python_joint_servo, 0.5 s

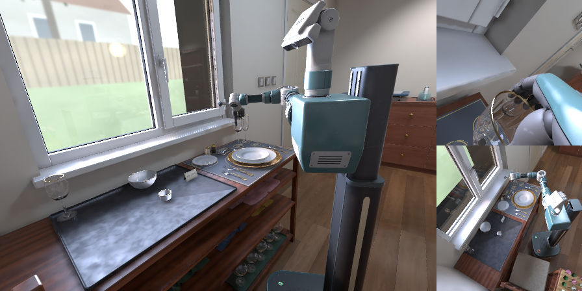R joints 31 96 -35 83 43 -81 87, 384 -740 954, -1 -26 -96, -3 -96 26, 81, tips 15 -1 125, 21 97 125, 4 93 126, -13 91 122, -28 92 108. Torso joints 603. Base. Camera 223 689 1245, 20 -93 -31, -98 -19 -7
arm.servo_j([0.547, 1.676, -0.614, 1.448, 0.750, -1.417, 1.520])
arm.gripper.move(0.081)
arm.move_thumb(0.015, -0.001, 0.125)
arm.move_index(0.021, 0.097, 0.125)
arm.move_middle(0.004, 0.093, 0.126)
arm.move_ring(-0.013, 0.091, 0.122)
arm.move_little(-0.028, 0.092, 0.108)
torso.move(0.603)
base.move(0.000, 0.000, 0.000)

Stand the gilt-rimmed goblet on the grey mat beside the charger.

arm.servo_j([0.540, 1.674, -0.627, 1.447, 0.750, -1.403, 1.533])
arm.gripper.move(0.084)
arm.move_thumb(0.015, -0.003, 0.125)
arm.move_index(0.021, 0.098, 0.125)
arm.move_middle(0.004, 0.096, 0.126)
arm.move_ring(-0.013, 0.093, 0.122)
arm.move_little(-0.028, 0.093, 0.108)
